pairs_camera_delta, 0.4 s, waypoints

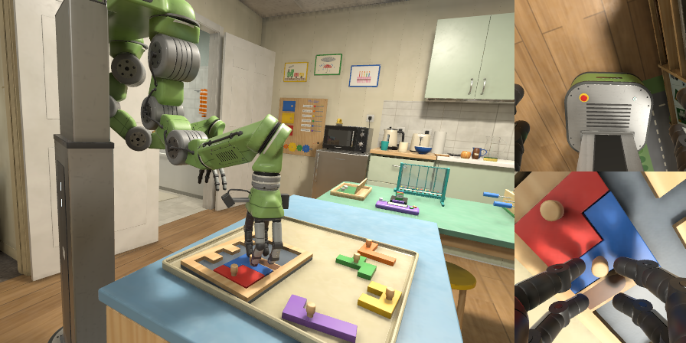R 7 180 615, -7 98 17, -28 -18 94, 23, tips 18 -20 147, 18 20 147, -18 19 146, -18 -19 146. L -203 56 1265, -8 98 17, 65 18 -74, 126, tips 18 74 147, 18 -74 147, -18 -74 147, -18 74 147. Base. Camera 331, 7 -98 -17

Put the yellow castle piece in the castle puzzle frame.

R: position x=+23 y=-22 z=-12 rotation rx=+0.1 ry=+6.6 rz=-0.1 grip=-1 thumb thumb_x=+0 thumb_y=+0 thumb_z=+0 index index_x=+0 index_y=+0 index_z=+0 middle middle_x=+0 middle_y=+0 middle_z=+0 ring ring_x=+0 ring_y=+0 ring_z=+0 | L: position x=+0 y=+0 z=+0 rotation rx=+0.0 ry=+0.0 rz=-0.1 | base forward=+0 left=+0 turn_left=+0.0
